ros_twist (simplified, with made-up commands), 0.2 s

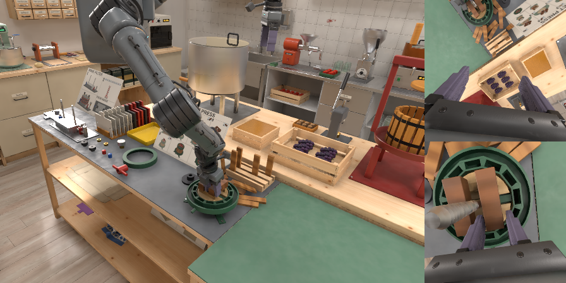R 348 -197 108, 18 19 -97, 72 -70 0, 42. L 546 8 637, 0 0 -100, 0 100 0, 94. Base. Camera 226 -1131 817, 10 88 -46, 99 -9 5

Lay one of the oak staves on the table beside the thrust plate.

right_twist: {linear: {x: -0.006, y: 0.005, z: 0.105}, angular: {x: 0.00, y: 0.00, z: 0.00}}
right_gripper: {position: 0.042}
left_twist: {linear: {x: 0.000, y: 0.000, z: 0.000}, angular: {x: 0.00, y: 0.00, z: 0.00}}
left_gripper: {position: 0.094}
cmd_vel: {linear: {x: 0.000, y: 0.000}, angular: {z: 0.00}}
